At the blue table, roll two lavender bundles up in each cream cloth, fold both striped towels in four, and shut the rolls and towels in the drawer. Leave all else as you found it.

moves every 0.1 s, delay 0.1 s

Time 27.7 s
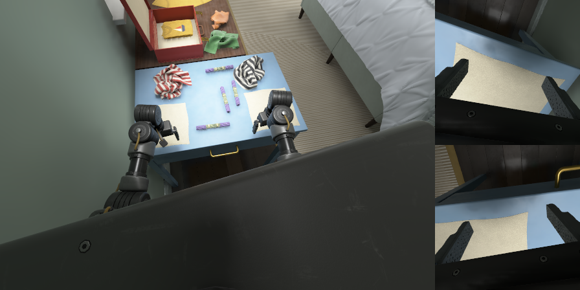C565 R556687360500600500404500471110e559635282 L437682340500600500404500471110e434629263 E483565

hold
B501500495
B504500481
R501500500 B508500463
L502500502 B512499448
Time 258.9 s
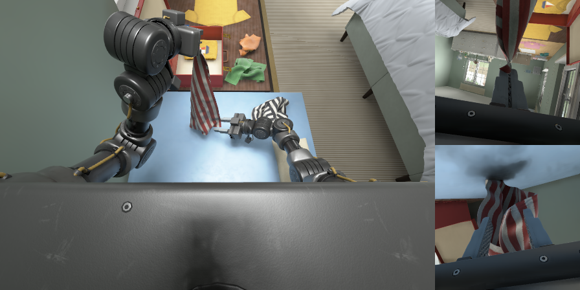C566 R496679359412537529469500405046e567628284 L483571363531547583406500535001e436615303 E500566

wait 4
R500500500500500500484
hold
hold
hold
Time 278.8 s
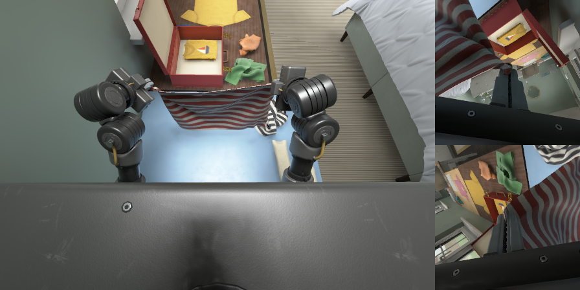C566 R544607355497564577496576436002e552634269 L443607356515559580433447552001e435635265 E500566

hold
hold
hold
hold
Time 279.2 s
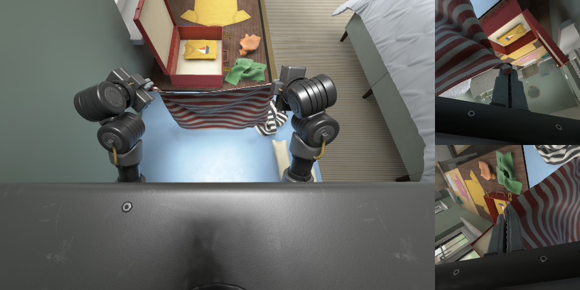C566 R544607355497564577496576436002e552634269 L443607356515559580433447552001e435635265 E500566

hold
hold
hold
L500500501500495495500
L500500501500489489500
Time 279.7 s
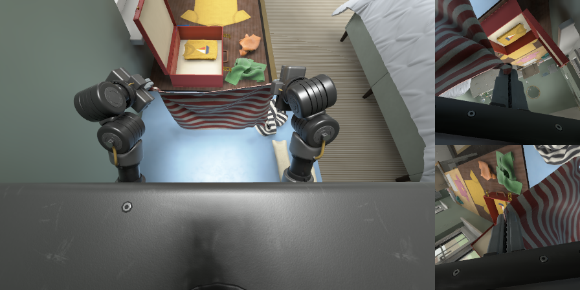C566 R544607355497564577496576436002e552634269 L443607356515558580430449550001e435635265 E500566

L500500501500486486500
L500499501500486486500
L500499502499486486500
L500500502499487485500
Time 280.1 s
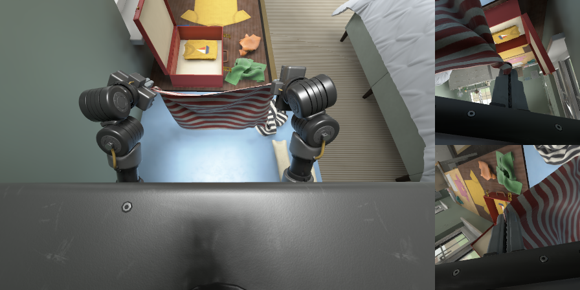C566 R544607355497564577496576436002e552634269 L443607357510556582415462537001e434636263 E500566

L500500501499487485500
L501500501499486486500
L500500500499487486500
L499500500499489484500
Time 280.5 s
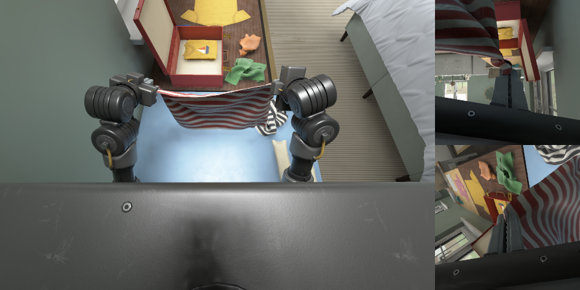C566 R544607355497564577496576436002e552634269 L442607358505556583403483518001e431636263 E500566

L500500500499489484500
L500499500499489484500
L499499500499489485500
L499500500499489484500
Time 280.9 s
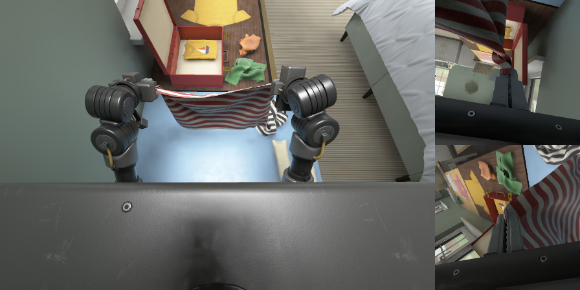C566 R544607355497564577496576436002e552634269 L442607358506556583400503505001e435636262 E500566

L498500500498489485500
L499500500498489484500
L499500500499489485500
L499500500499489485500
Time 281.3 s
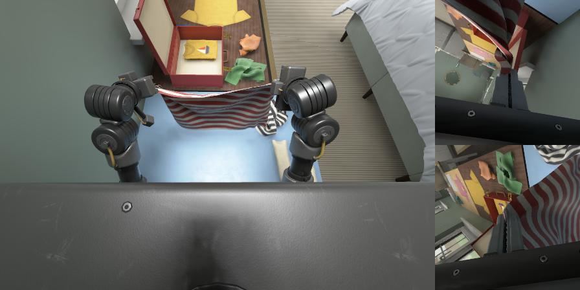C566 R544607355497564577496576436002e552634269 L442607358505557582404525489001e439635263 E500566

L499500499499490485500
L499500500499490484500
L499500500499489485500
L499499500498489485500
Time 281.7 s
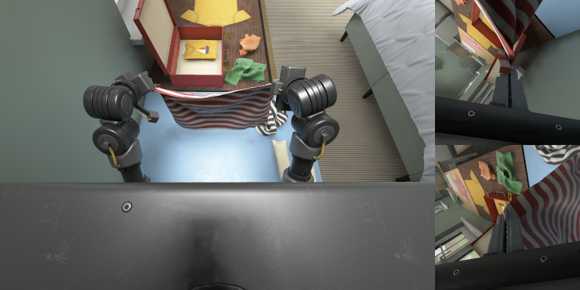C566 R544607355497564577496576436002e552634269 L441607358505557582416547473001e444635263 E500566

L498499500498489485500
L499500500499489484500e504499500
L499500500499489485500e494501499
L499500499499490485500e496501500
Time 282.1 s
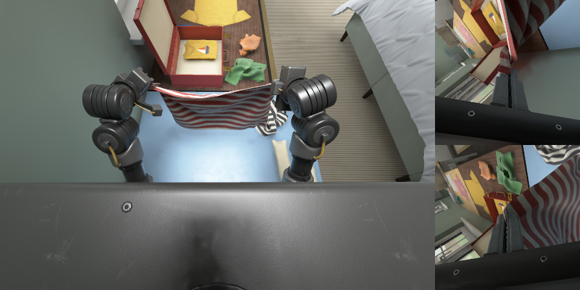C566 R544607355497564577496576436002e552634269 L441607358505558582433563460001e445635263 E500566

L499500499499490484500
L499500500499489484500
L500499500498489485500e499499502
L499500500498489485500e490501501
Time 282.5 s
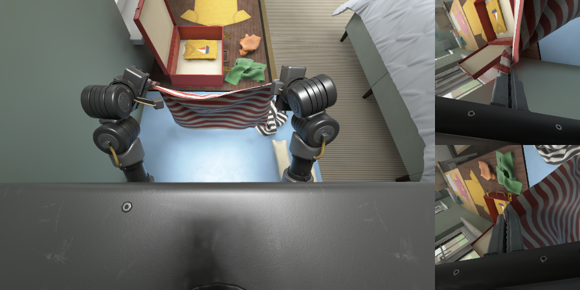C566 R544607355497564577496576436002e552634269 L441607358505558581453573451001e447634263 E500566

L498500500499489485500
L499500500499489484500
L499499500499489484500
L500499500499490486500e501500501
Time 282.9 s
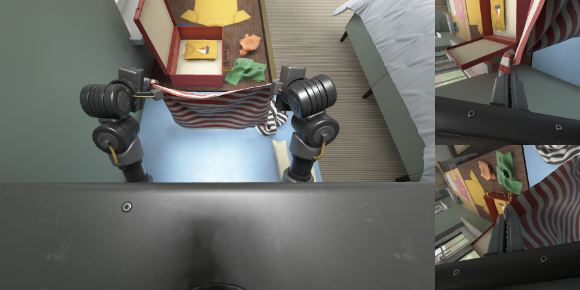C566 R544607355497564577496576436002e553634269 L440607358506559581481580443001e448634264 E500566

L500500500499494491500
hold
hold
hold
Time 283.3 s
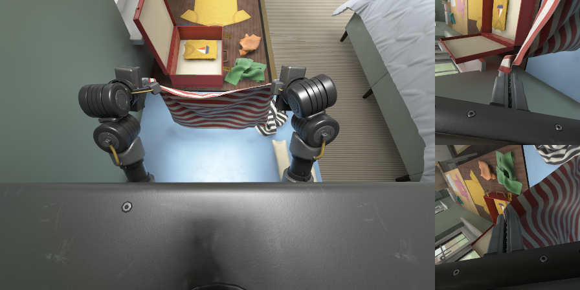C566 R544607355497564577496576436002e552634269 L440607358506559581491581442001e447634264 E500566

hold
hold
hold
L500499499
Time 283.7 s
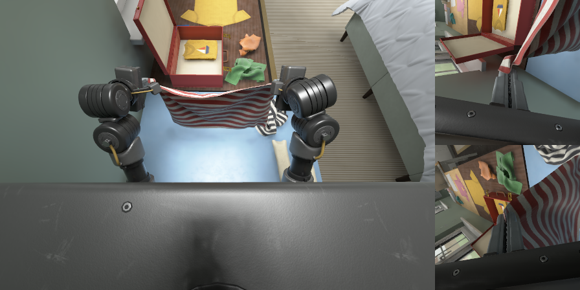C566 R544607355497564577496576436002e552634269 L440607358506559581490581442001e447634264 E500566

hold
hold
hold
hold
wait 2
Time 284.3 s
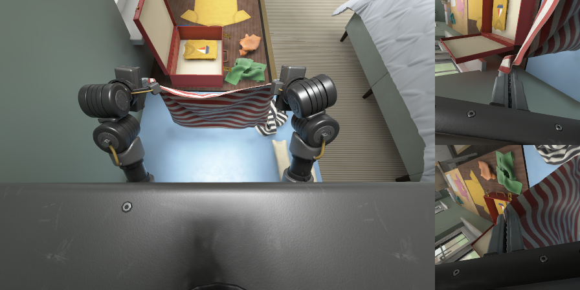C566 R544607355497564577496576436002e552634269 L440607357506559581490581442001e447634264 E500566

hold
Le489502499
Le475503499
Le466504500
L500500500e464502501
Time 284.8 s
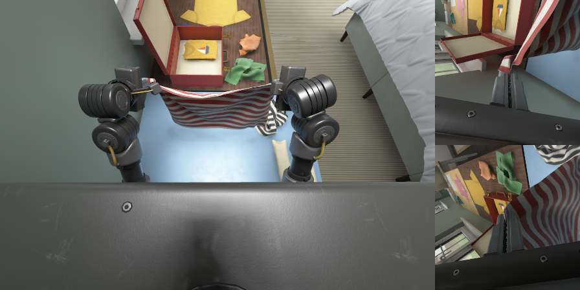C566 R544607355497564577496576436002e552634269 L440607357506559581490581442001e442635264 E500566

Le464501502
L498499500500499498500e475500502
R499500501 L493500500500497495500
R498500502 L489499500500496492500
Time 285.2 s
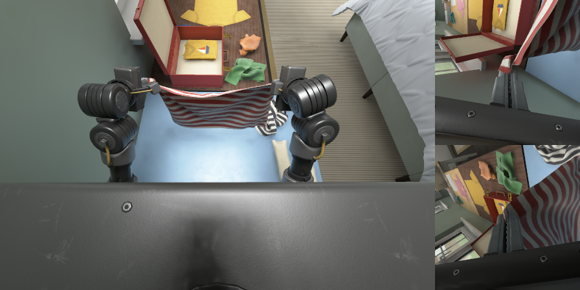C566 R544607355497564577496576436002e552634269 L440607357506559581492581442001e429635265 E500566

R498500502 L488500500500495491500
R497499502 L487500500499495492500
R496499502 L485500500499495492500
L488500500500496494500
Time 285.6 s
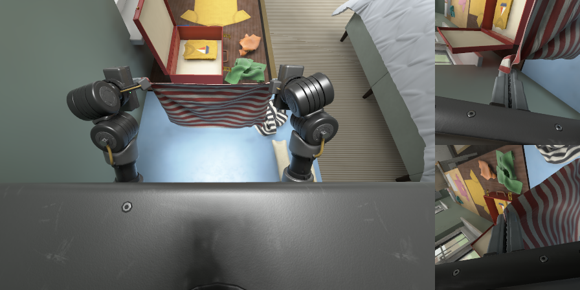C566 R543607357497564577496577436002e552633270 L434607358509558581507580441001e436635266 E500566

L494501500500498497500
hold
hold
hold
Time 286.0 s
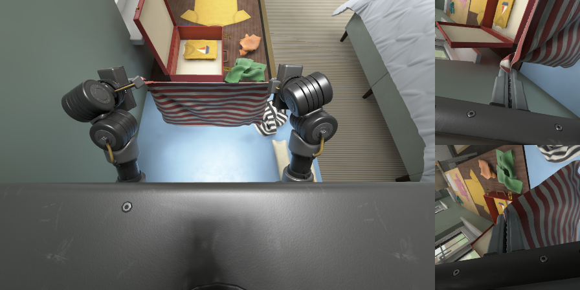C566 R542607357497564577496576436002e553633270 L432607358509558581510580441001e438635266 E500566

hold
hold
L499500500
hold
